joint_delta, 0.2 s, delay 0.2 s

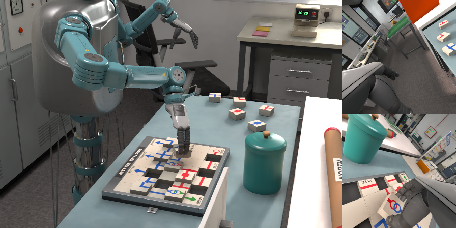R joints 78 66 -91 107 47 -95 118, 445 -441 87, 1 1 -100, 27 -96 0, 44, tips 15 15 124, 22 73 126, 4 74 126. L joints -1 50 27 135 47 -101 31, 361 421 181, 0 0 -100, -97 -26 0, 96, tips 15 12 123, 21 -106 124, 4 -106 125. Torso joints 432. Base. Camera 579 -1830 789, -11 91 -39, 99 12 1

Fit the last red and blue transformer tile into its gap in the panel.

R477564529405533505512485t503535491i499477494m500487497 L500500499500500500500500 B500500500
